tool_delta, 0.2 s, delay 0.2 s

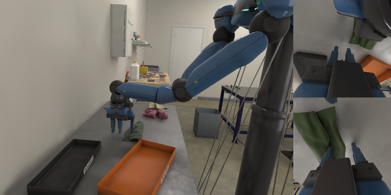R -94 455 994, 5 100 -1, -100 5 8, 59. L -132 405 881, 0 100 0, 100 0 -8, 26. Base. Camera 469, 1 24 97, 100 -5 0

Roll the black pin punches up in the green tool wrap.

R499492508501500500507 L500499501 B500500500
